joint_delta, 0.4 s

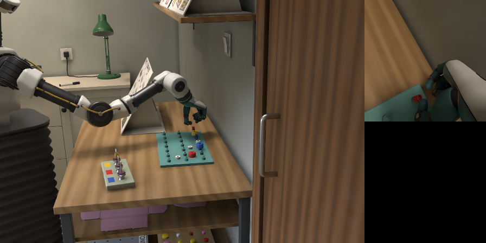R joints 55 28 65 28 -79 -12, 655 -458 46, 0 0 -100, 100 1 0, 10, tips 18 29 106, 18 65 108, 6 43 74, -10 40 66, -22 39 59. Torso joints 238. Base. Camera -433 -1713 594, 60 74 -30, 77 -64 -3

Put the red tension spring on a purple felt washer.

R496501501502503499501t500500500i500500500m500500499r500500500l501500499 B500500500
